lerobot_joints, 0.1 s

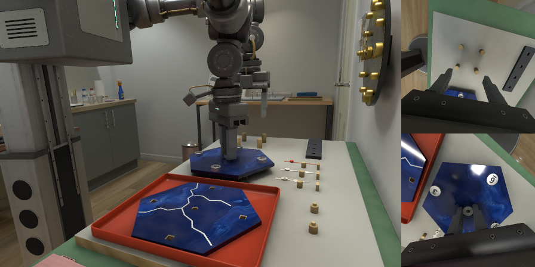R joints 84 14 -110 101 -70 -9 146, 462 -106 56, 0 0 -100, -49 87 0, 21. L joints 95 9 -113 92 -67 4 65, 521 87 119, 0 0 -100, 96 -29 0, 70. Torso joints 835. Base. Camera 489 -671 234, -15 96 -22, 99 15 -5
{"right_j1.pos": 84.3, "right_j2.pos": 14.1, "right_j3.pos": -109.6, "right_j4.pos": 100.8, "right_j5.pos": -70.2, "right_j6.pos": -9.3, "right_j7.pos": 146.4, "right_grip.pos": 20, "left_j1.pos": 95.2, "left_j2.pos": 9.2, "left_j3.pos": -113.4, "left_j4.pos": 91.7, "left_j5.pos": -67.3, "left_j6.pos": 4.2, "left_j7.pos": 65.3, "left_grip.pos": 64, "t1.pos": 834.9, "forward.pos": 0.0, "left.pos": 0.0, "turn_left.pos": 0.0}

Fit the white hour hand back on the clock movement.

{"right_j1.pos": 84.4, "right_j2.pos": 14.1, "right_j3.pos": -109.6, "right_j4.pos": 101.0, "right_j5.pos": -70.2, "right_j6.pos": -9.4, "right_j7.pos": 146.3, "right_grip.pos": 33, "left_j1.pos": 95.1, "left_j2.pos": 9.2, "left_j3.pos": -113.5, "left_j4.pos": 91.7, "left_j5.pos": -67.3, "left_j6.pos": 4.2, "left_j7.pos": 65.3, "left_grip.pos": 64, "t1.pos": 835.0, "forward.pos": -0.1, "left.pos": 0.0, "turn_left.pos": 0.0}
